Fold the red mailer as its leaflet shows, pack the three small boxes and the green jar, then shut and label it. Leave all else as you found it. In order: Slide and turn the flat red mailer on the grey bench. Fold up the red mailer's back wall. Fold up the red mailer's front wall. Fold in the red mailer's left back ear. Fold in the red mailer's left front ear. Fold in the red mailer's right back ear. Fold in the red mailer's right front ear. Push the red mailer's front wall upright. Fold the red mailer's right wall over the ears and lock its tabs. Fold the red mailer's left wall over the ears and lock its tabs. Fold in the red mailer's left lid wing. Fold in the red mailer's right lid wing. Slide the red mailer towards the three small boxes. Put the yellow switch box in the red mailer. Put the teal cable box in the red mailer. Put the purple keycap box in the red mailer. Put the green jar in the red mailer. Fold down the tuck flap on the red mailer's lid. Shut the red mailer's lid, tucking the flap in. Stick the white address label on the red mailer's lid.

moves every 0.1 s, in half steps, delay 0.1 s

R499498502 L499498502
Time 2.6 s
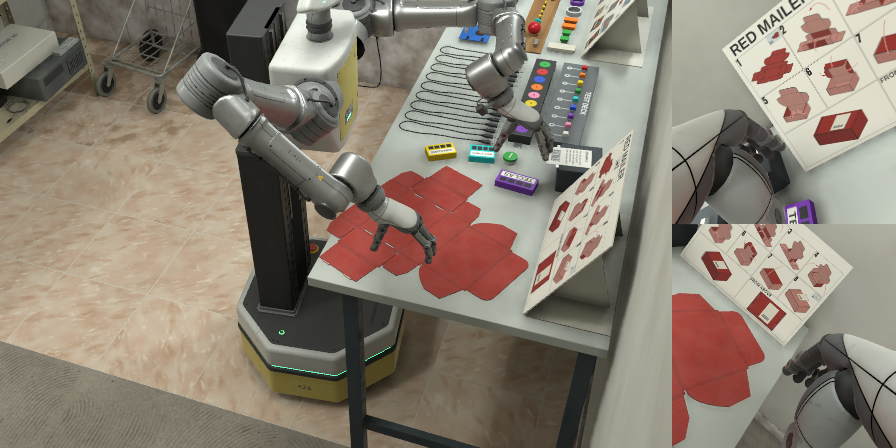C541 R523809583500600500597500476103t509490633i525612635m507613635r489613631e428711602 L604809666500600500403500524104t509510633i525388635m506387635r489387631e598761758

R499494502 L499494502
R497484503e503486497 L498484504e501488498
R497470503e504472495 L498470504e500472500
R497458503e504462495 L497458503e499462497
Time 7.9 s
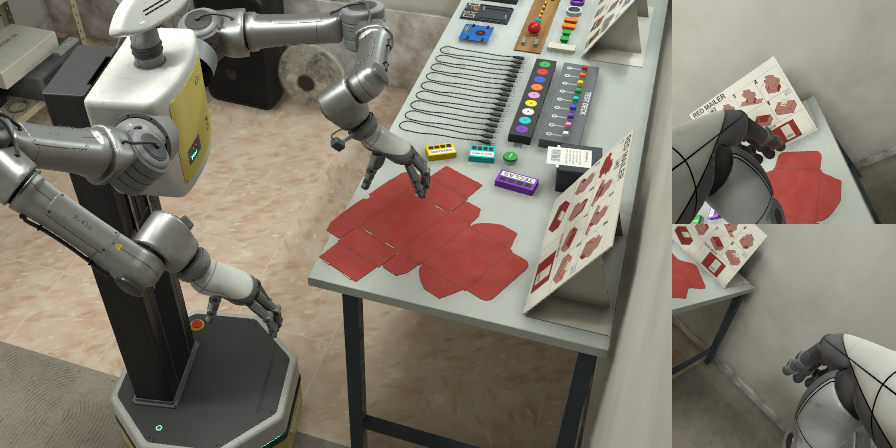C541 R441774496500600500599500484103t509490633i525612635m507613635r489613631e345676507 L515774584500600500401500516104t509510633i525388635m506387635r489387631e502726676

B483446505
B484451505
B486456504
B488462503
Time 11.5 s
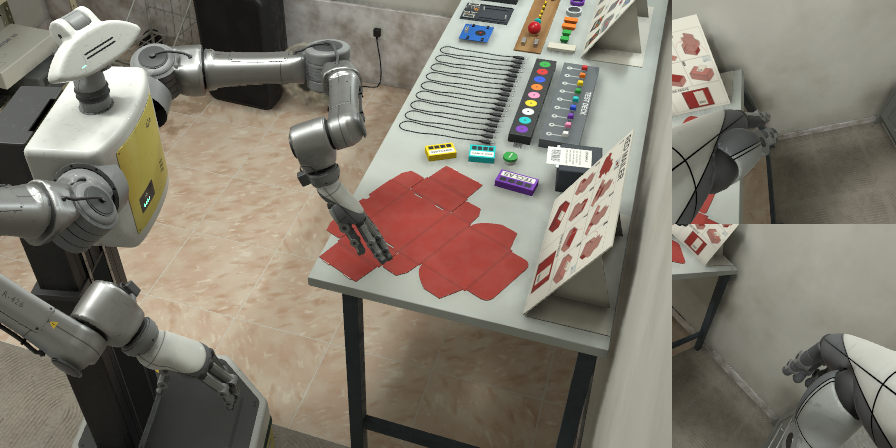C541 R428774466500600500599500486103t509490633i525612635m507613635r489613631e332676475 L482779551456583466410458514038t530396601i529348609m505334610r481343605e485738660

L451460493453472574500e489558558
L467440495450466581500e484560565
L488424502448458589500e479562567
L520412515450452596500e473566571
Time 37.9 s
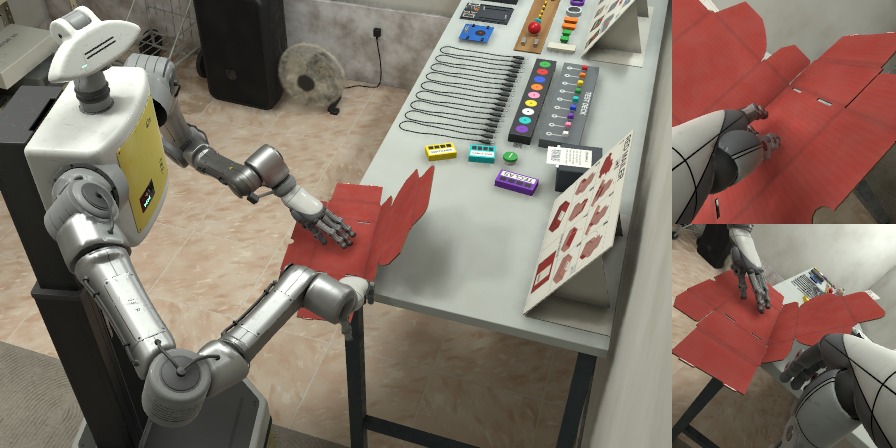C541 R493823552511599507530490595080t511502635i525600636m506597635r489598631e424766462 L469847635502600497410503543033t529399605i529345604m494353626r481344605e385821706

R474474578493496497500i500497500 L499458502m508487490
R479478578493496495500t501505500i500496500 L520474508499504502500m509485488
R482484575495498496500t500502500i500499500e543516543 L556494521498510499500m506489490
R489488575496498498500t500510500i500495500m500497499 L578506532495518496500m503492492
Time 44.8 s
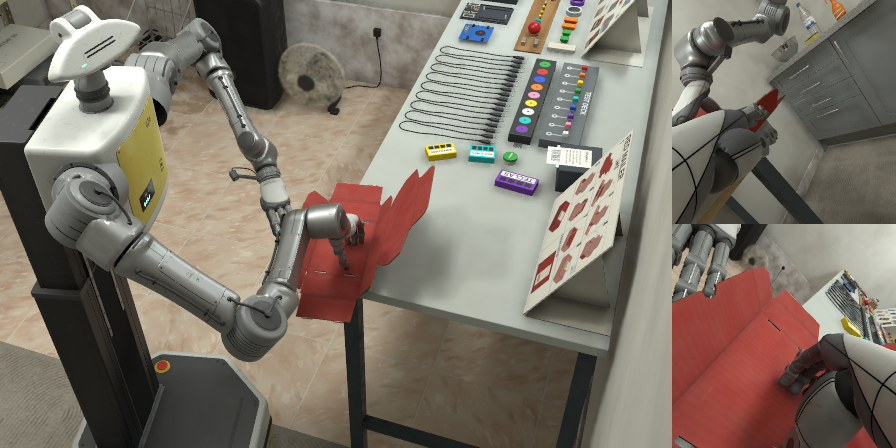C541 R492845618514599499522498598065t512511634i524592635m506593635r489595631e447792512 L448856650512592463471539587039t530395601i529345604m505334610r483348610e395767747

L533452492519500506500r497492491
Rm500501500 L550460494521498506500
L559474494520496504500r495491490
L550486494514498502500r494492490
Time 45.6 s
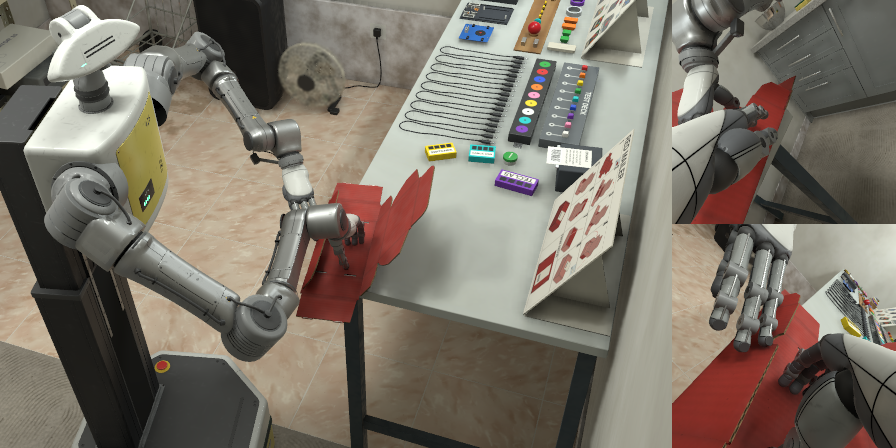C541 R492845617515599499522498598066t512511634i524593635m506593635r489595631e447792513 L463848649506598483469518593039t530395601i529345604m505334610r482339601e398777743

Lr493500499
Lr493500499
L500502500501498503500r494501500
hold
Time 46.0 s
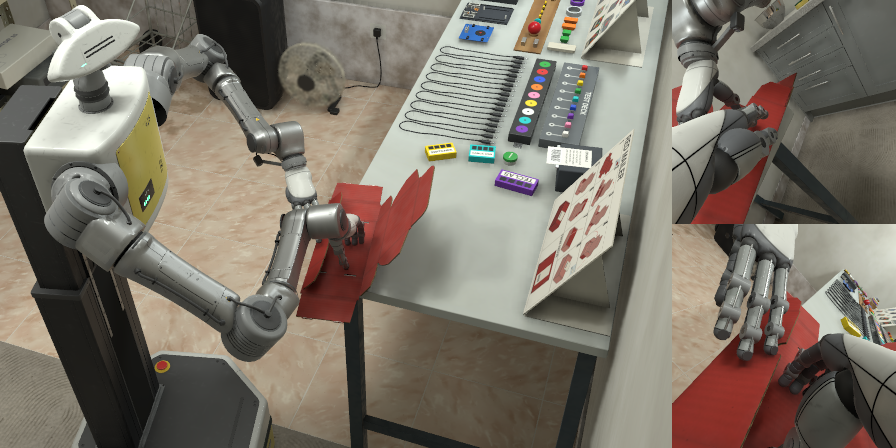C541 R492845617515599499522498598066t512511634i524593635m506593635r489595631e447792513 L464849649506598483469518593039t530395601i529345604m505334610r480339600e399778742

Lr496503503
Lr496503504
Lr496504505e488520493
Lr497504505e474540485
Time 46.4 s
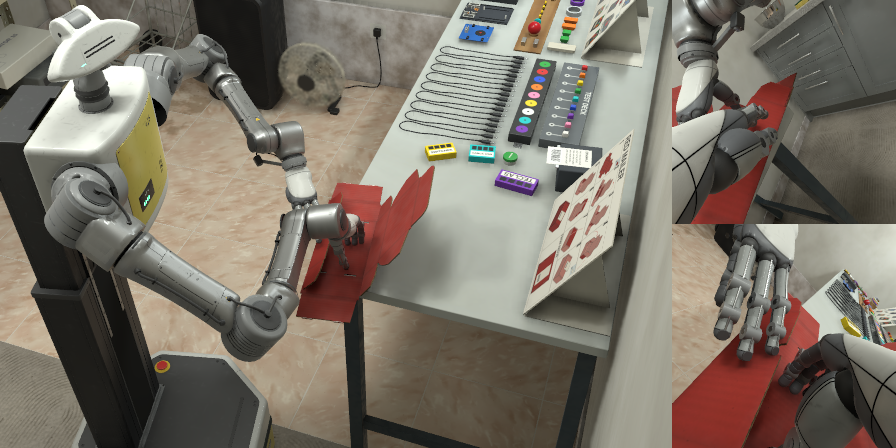C541 R492845618514599499522498598066t512511634i524593635m506593635r489595631e447792513 L464849649506598483469518593039t530395601i529345604m505334610r479340601e398779742

Lr497502503e467548480
Lr497503503e472544480
Lr498504504
hold
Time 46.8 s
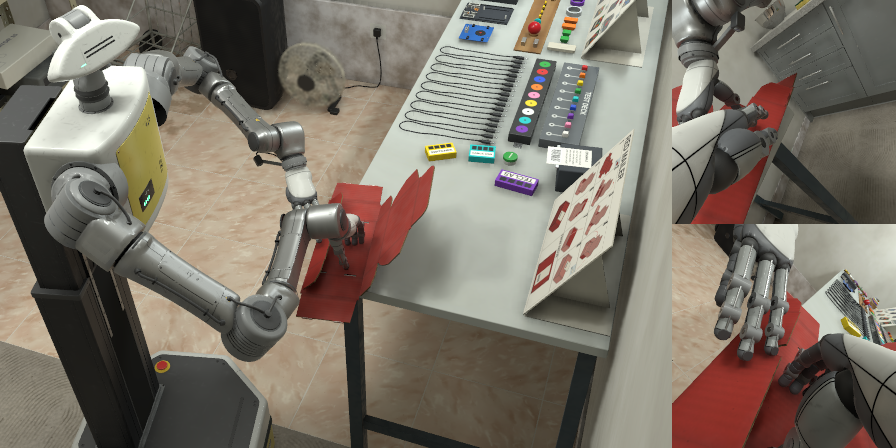C541 R492845617515599499522498598066t512511634i524593635m506593635r489595631e447792513 L464849649506598483469518593039t530395601i529345604m505334610r479341601e392787739

hold
hold
L474492505498498499500r499506507
L449486509494498500500
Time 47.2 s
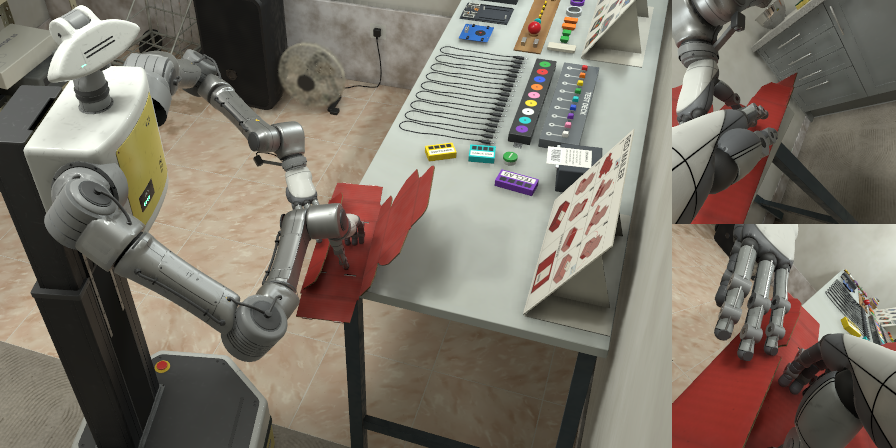C541 R492845618514599499522498598066t512511634i524592635m506593635r489595631e447792513 L462848649507598482469519593039t530395601i529345604m505334610r479343603e390785740

L431492511492500499500
L427500514494498500500r500503504
L442496526497494501500r500500501
L459484542502492501500r502497497
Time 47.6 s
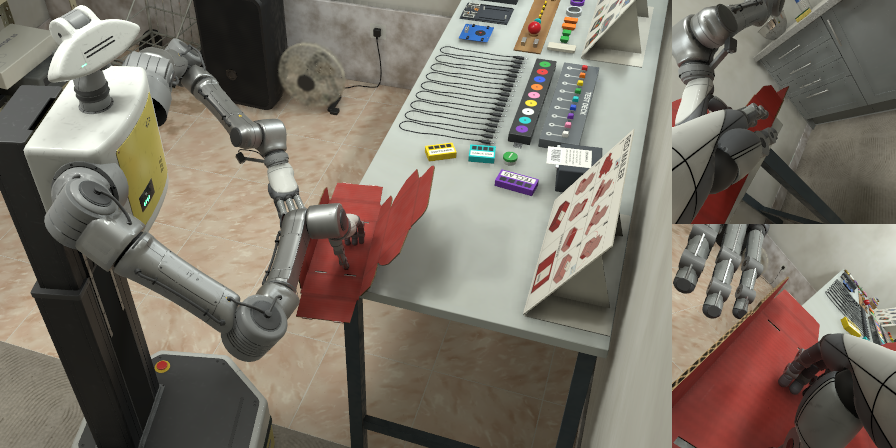C541 R492845618515599499522498598066t512511634i524593635m506593635r489595631e447792513 L448847653508597478467524591039t530395601i529345604m505334610r479347609e377777744

L475468561504488502500e462424523
L488458577505482504500e465404527
L497454581507482503500e481390525
L505454578509484504500r500499499e496388520
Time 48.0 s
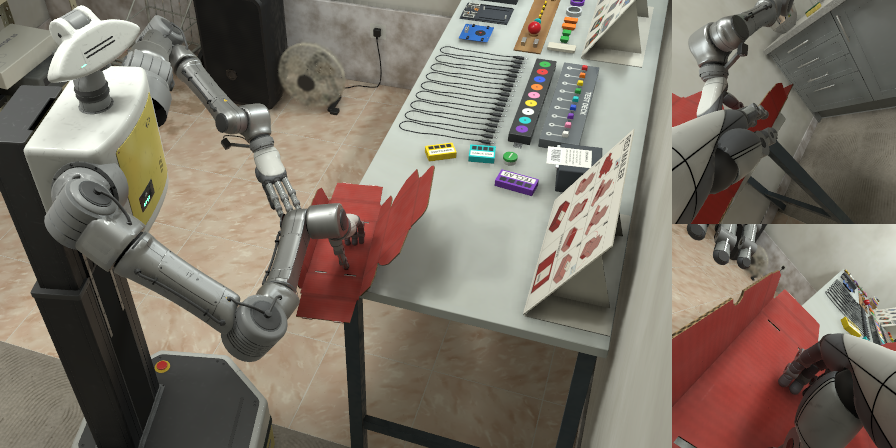C541 R492845618514599499522498598066t512511634i524592635m506593635r489595631e447792513 L445838669509598482456521587039t530395601i529345604m505334610r481344606e370756750

L514458566509488504500
L523460555509490504500
L533460546510492506500
L543460542510494506500
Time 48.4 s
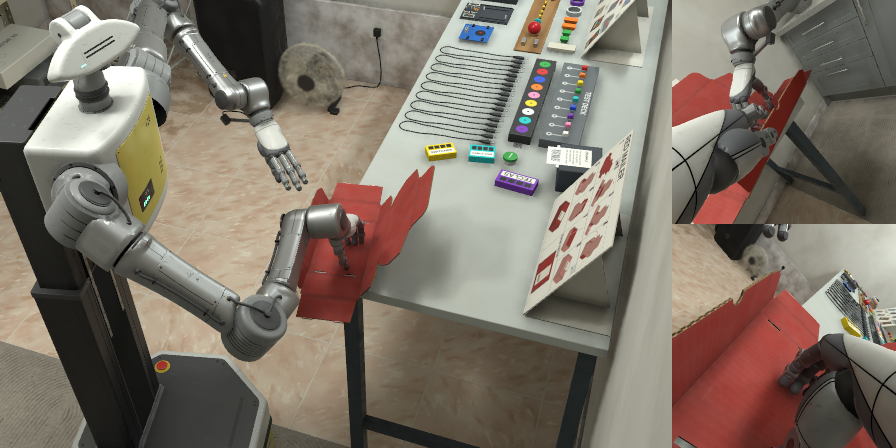C541 R492845618514599499522498598066t512511634i524592635m506593635r489595631e447792512 L449830681507599487449515585039t530395601i529345604m505334610r481343605e374736752

L554460537510494506500
L562458534512494507500
L571458527512496507500
L573462521510498506500
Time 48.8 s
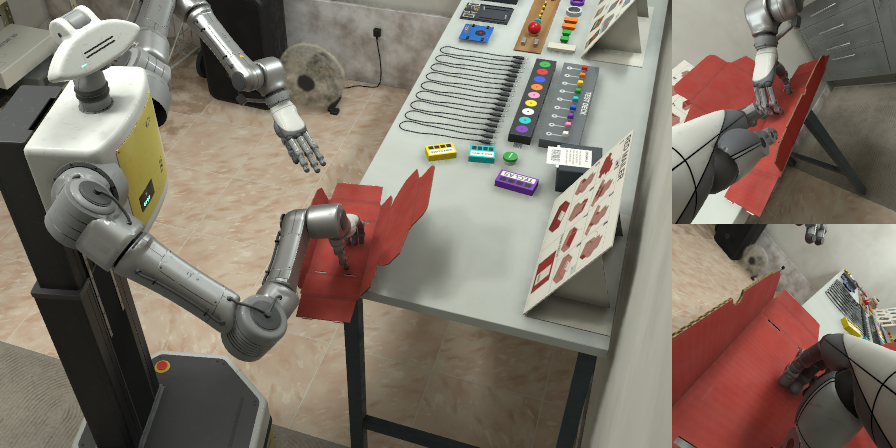C541 R492845618515599499522498598066t512511634i524592635m506593635r489595631e447792512 L463821690502600497445504583039t530395601i529345604m505334610r481343605e386725751

L547474513507498503500
L514490503
hold
hold
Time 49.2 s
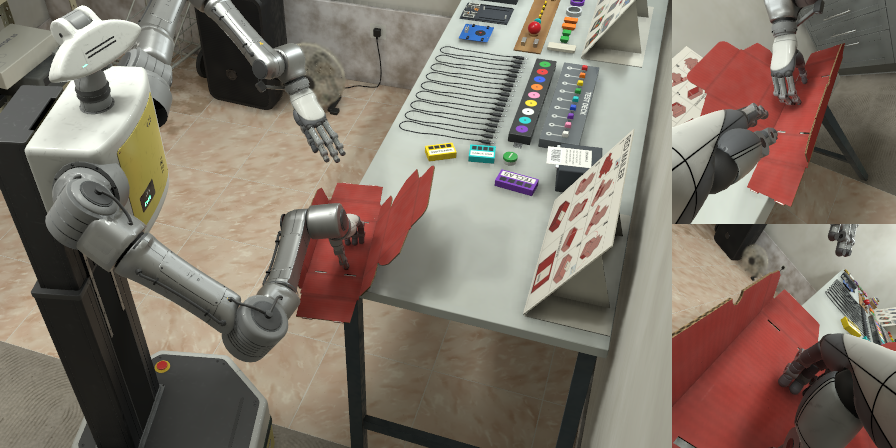C541 R492845618515599499522498598066t512511634i524592635m506593635r489595631e447792512 L469818692500600500444500583039t530395601i529345604m505334610r481343605e392721750

L498498499i500500501
Lt498510510i499505507m500503503
Lt491540529i498513514m501515512r502507507
L499498497t484577535i497529524m501532520r504517514
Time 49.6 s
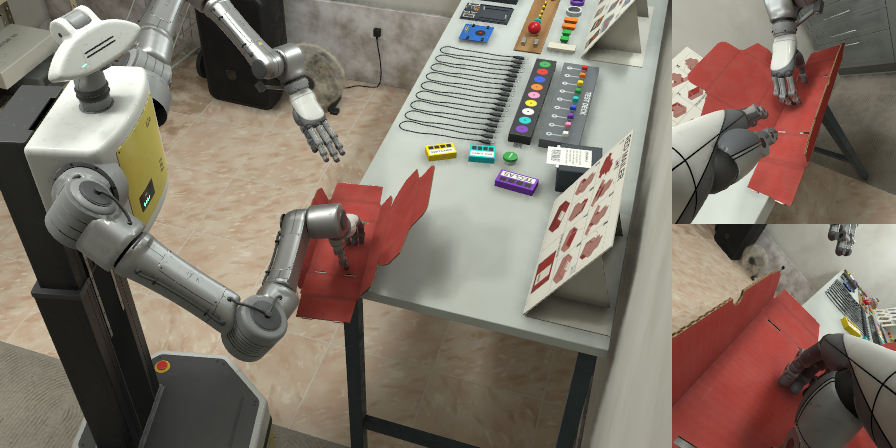C541 R492845618514599499522498598066t512511634i524593635m506593635r489595631e447792512 L469818692500600500444500583042t529400606i529347608m505336612r481344605e392721750

Lt482599523i497537524m502539520r506530521
Lm501530512r506535519
Li499516507m501520506
Lt497519496m500513502r502514505
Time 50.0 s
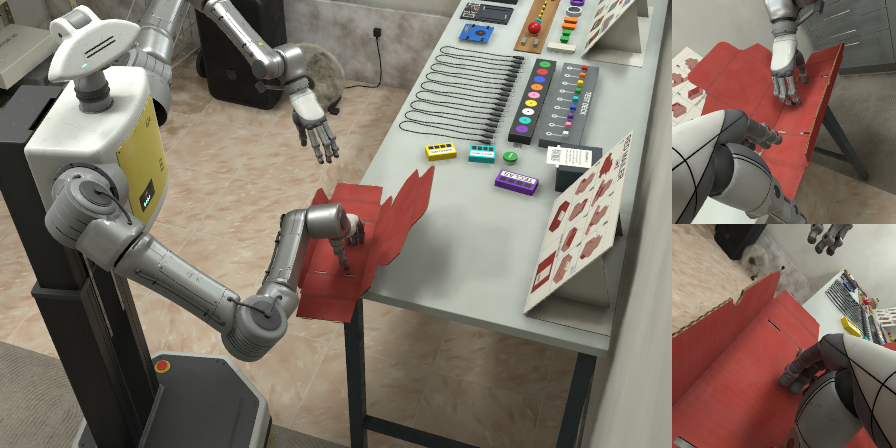C541 R492845618514599499522498598066t512511634i524592635m506593635r489595631e447792512 L469818692500600500444500583100t511497636i525385634m506377634r488378629e392721750

hold
hold
Lr500501500e494518504
Le479542509
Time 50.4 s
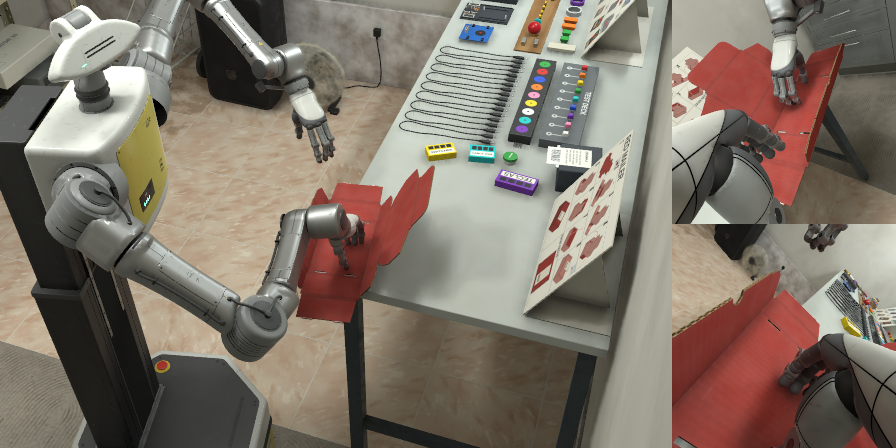C541 R492845618514599499522498598066t512511634i524593635m506593635r489595631e447791513 L470818692500600500444500583104t509510633i525387635m506387636r489386631e391723750

Le475554509
L498500499e478554506
Le490528503
hold
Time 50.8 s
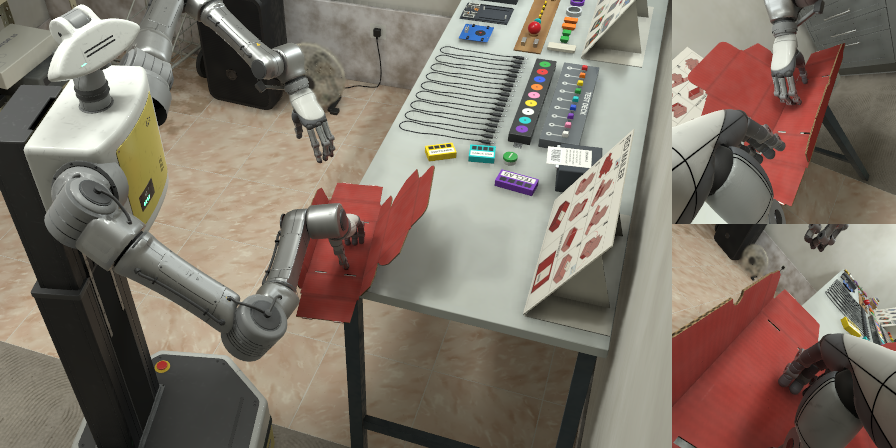C541 R492845618515599499522498598066t512510634i524592635m506593635r489595631e447792512 L469818692500600500444500583104t509510633i525387635m506387636r489387631e386733752

hold
L502498496499500502500t500498501i500501501r500501500
L523500490495498507500t501495501i500507501m500504500r500504500e547478496
L547500487493496512500t501491501i500511501m500507500r500508500e560504496
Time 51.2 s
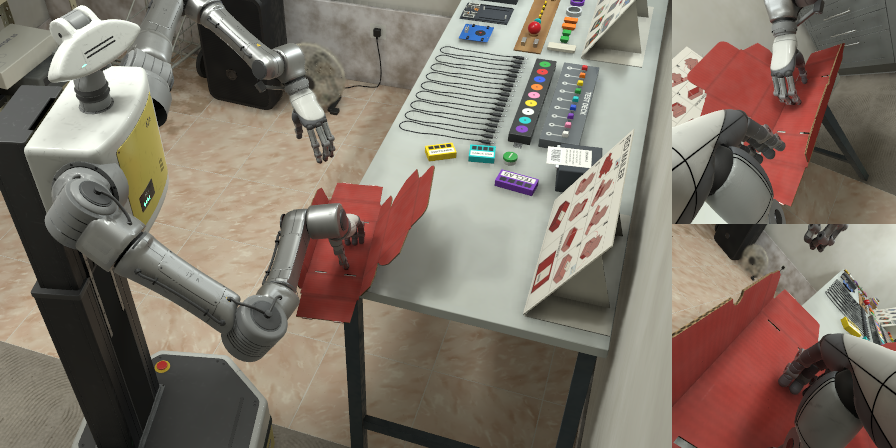C541 R492845617515599499522498598066t512511634i524593635m506593635r489595631e447792512 L471818691498600498444500583103t509508634i525389635m506388636r489388631e391731751

L559496487492494514500t502490500i500510500m500510500r500510500e548562498
Re497508501 L566498482487494516500t501493500m500511500r500511500e550600494
L582498475483492521500i500504499m500511500r500511500e571606484
L592500471482488523500t500498499i500507500m500511500r500511500e588602471
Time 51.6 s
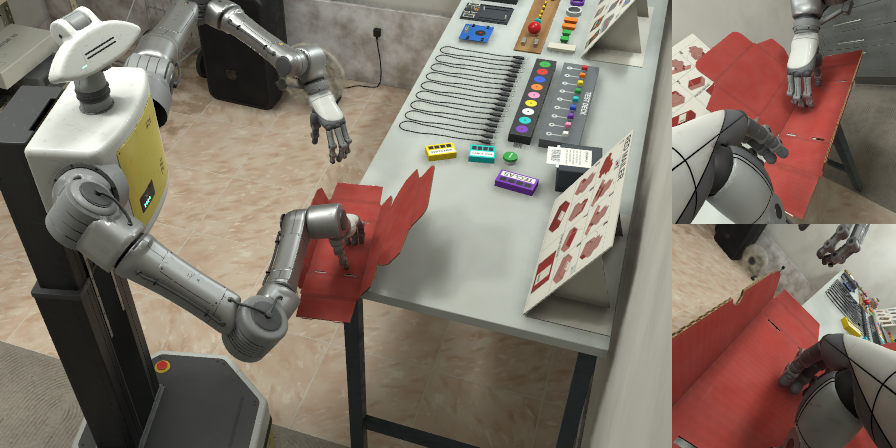C541 R492845618515599499522498598066t512511634i524592635m506593635r489595631e447792512 L483818688487599490440500580082t511498635i525400636m506399636r489400631e403748750

L593500469483486521500t501494500i500510500m500511500r500511500
L586500470484486519500t501491500i500511500m500511500r500511500
L580500474484486517500t502491500i500511500m500505500r500505500
L572502478483484515500t501491500i500505500m500505500r500505500
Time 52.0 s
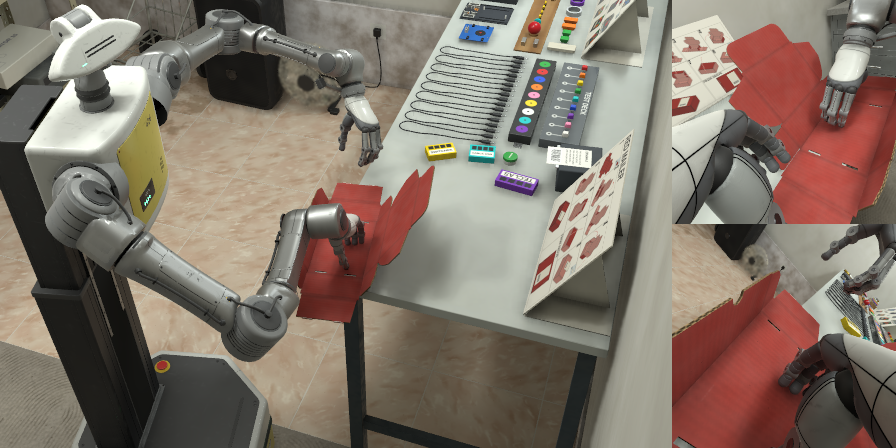C541 R492845618514599499522498598066t512511634i524592635m506593635r489595631e447792512 L505819681470591473432499573061t512490634i525413636m506414636r489414631e422764741

L563502478485484511500t502490500i500505500m500504500r500503500
L554506479487482510500t500493499i500505499m500505499
L549510481488478508500t500501500i500501500m500501500r500501500
L545518484488474508500t500501500i500501500m500501500
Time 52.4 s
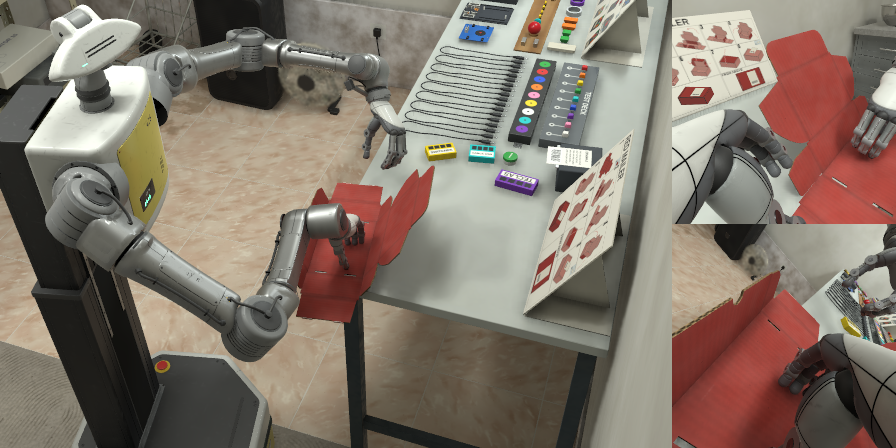C541 R492845618514599499522498598066t512511634i524593635m506593635r489595631e447792512 L518820676467585458422500563047t513482634i525419635m506418635r489417631e431771734

L538526485489468506500t500497500i500501500m500501500
L536532487490464504500t501482498i499509499m500505499
L531536489490464504500t500498500i500499500m500499500
L529540488490464503500i500497500m500498500
